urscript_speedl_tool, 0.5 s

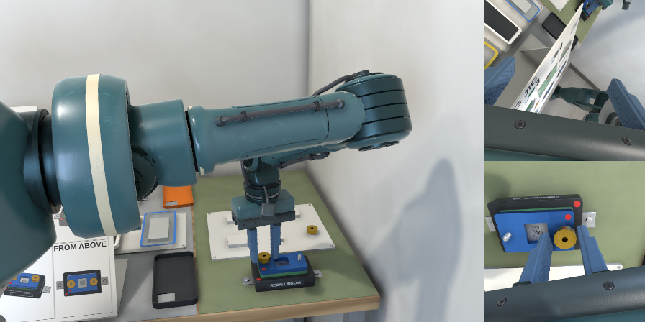R 22 524 830, 0 100 0, -96 0 -29, 31. L -482 224 845, 73 68 4, 43 -41 -81, 110. Base. Camera 1435, -1 37 93, 100 4 0

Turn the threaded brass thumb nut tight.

speedl(in_tool([0.001, 0.001, 0.000, -0.01, 0.00, 1.66]), a=5) # right
rq_move(255) # right
speedl(in_tool([0.000, 0.000, 0.000, 0.00, 0.00, 0.00]), a=5) # left
rq_move(0) # left
set_base([0.000, 0.000, 0.000])
